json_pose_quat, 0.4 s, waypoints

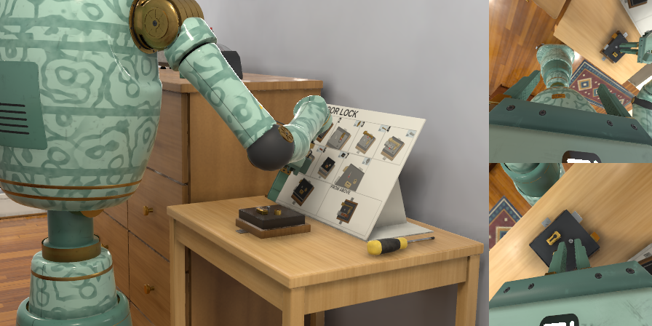R 337 -322 878, -20 38 -90, 88 48 1, 17. L 331 -19 1143, -12 -16 -98, -16 -97 18, 110. Base. Camera -1076 -1072 1237, 85 50 -18, 51 -86 1
{"right": {"position": [0.337, -0.322, 0.878], "rotation": [0.185, -0.499, -0.839, -0.116], "gripper": 0.017}, "left": {"position": [0.331, -0.019, 1.143], "rotation": [0.085, 0.991, -0.085, -0.053], "gripper": 0.110}, "base": [0.000, 0.000, 0.000]}

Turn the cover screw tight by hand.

{"right": {"position": [0.332, -0.312, 0.877], "rotation": [0.023, -0.513, -0.858, -0.019]}, "left": {"position": [0.330, -0.019, 1.144]}}
